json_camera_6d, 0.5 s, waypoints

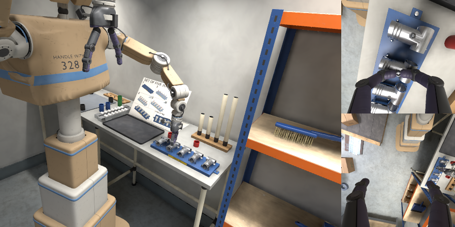R -191 -146 624, -11 91 39, 39 -32 86, 126, tips 0 -74 146, 0 74 147. L 16 171 1205, -11 91 39, 27 -35 90, 5, tips 0 12 129, 0 -10 130. Base. Camera 670, 10 -92 -39
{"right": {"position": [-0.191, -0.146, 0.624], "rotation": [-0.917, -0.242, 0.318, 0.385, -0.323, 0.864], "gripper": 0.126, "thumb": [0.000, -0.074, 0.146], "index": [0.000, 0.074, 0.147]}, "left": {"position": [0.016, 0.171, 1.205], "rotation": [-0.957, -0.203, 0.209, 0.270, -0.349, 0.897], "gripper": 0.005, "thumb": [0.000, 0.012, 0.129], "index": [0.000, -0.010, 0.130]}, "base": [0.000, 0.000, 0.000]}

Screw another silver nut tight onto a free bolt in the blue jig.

{"right": {"position": [-0.191, -0.146, 0.624], "rotation": [-0.917, -0.243, 0.318, 0.385, -0.323, 0.864], "gripper": 0.126, "thumb": [0.000, -0.074, 0.146], "index": [0.000, 0.074, 0.147]}, "left": {"position": [0.016, 0.171, 1.205], "rotation": [-0.263, -0.408, 0.875, 0.959, -0.008, 0.284], "gripper": 0.000, "thumb": [0.000, 0.008, 0.127], "index": [0.000, -0.002, 0.126]}, "base": [0.000, 0.000, 0.000]}
